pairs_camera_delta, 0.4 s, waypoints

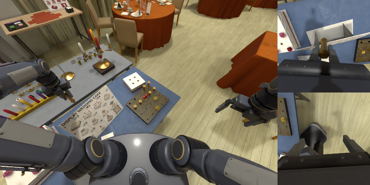R 431 112 465, 0 56 83, 84 46 -31, 110. L -420 25 598, 1 56 83, 83 -47 31, 24. Base. Head -1 56. Camera 830, 0 -56 -83

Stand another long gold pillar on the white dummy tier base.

R: position x=+0 y=+0 z=+0 | L: position x=-117 y=+89 z=+0 rotation rx=-0.3 ry=-11.3 rz=-15.8 grip=-5 | base forward=+0 left=+0 turn_left=+0.0
